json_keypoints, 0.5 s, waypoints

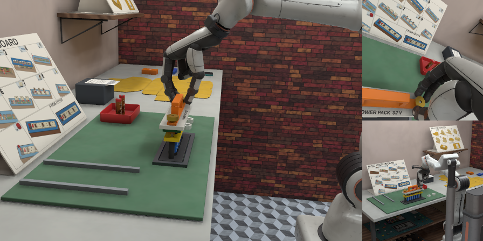R 541 -63 130, 0 2 -100, 90 -43 -1, 17, tips 21 47 176, 34 87 178, 9 85 176, -14 59 82, -31 58 74. Base. Camera 439 895 368, 10 -95 -30, -99 -12 4
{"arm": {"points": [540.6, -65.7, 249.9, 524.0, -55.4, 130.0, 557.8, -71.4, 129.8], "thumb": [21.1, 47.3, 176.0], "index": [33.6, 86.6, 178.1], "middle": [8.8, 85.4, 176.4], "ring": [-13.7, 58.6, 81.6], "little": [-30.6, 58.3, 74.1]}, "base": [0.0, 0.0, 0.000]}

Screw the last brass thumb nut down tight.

{"arm": {"points": [541.4, -64.8, 249.6, 535.1, -54.3, 129.7, 548.5, -73.3, 129.6], "thumb": [22.6, 53.5, 174.3], "index": [33.0, 82.2, 177.2], "middle": [8.9, 84.6, 176.7], "ring": [-14.7, 60.6, 79.6], "little": [-30.5, 58.9, 72.0]}, "base": [-0.3, 0.5, 0.000]}
